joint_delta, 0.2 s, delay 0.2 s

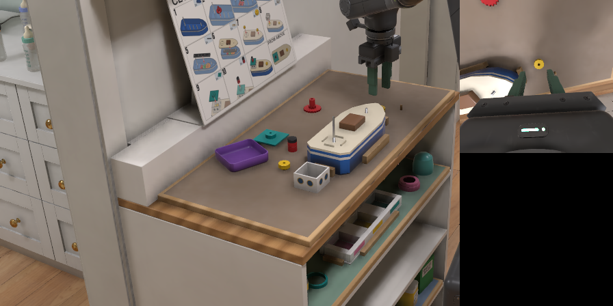R joints 38 38 73 0 68 -19, 447 -390 90, 0 0 -100, -33 -94 0, 43. Torso joints 366. Base. Camera -49 1303 857, 43 -77 -47, -89 -44 -8

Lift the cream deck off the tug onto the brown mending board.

R428413558500529946511 B500500500
